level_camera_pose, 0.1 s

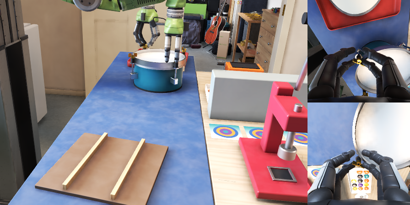R 83 313 1151, 0 100 -1, 10 1 99, 15, tips 18 -16 147, 18 15 147, -18 17 147, -18 -17 147. L -19 313 1376, 0 100 0, 92 0 -40, 16, tips 18 16 147, 18 -16 146, -18 -17 147, -18 17 147. Base. Camera 459, 2 40 92, 100 -4 0
R521578538500600499510501599015t500500500i500500500m500500500r500500500 L495578594500600500592500460016t500500500i500500500m500500500r500500500 B500500500

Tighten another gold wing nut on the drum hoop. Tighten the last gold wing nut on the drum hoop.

R521578538500600500523500597016i500501499m500496499r500503499 L495578594500600500585500448015m500502499r500495499
